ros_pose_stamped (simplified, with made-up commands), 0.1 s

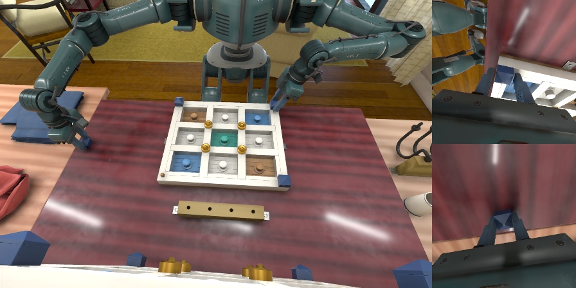R 491 -548 17, 0 0 -100, 100 6 0, 31. L 306 148 61, 0 -29 -96, 100 0 0, 41. Base. Camera 842 -32 599, -54 -5 -84, -7 100 -2
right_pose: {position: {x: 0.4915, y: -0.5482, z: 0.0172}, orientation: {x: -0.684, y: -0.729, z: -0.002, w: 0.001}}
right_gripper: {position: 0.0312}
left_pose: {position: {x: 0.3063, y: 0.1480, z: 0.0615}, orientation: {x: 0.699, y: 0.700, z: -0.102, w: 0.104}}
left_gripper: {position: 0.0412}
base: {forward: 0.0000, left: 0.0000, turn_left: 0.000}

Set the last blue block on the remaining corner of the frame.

right_pose: {position: {x: 0.4913, y: -0.5472, z: 0.0322}, orientation: {x: -0.684, y: -0.729, z: -0.002, w: 0.001}}
right_gripper: {position: 0.0000}
left_pose: {position: {x: 0.3063, y: 0.1480, z: 0.0745}, orientation: {x: 0.699, y: 0.700, z: -0.102, w: 0.104}}
